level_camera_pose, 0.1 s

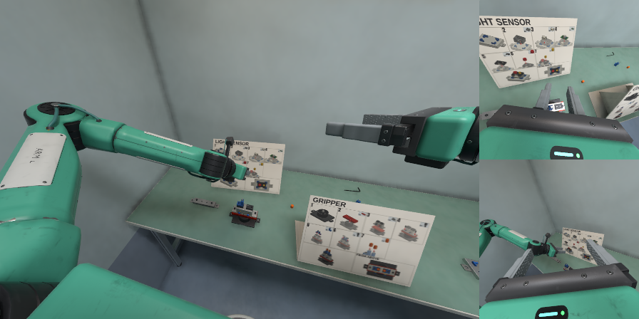R 202 131 256, -51 32 80, 86 11 50, 110. L 15 457 475, 45 68 58, 83 -8 -55, 32. Base. Head 15 40. Camera 1637, 0 64 77, 100 0 0
R551533314449532580586511550110 L504614369545568558583492445032 B500500500 E500500

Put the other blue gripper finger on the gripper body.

B522467484
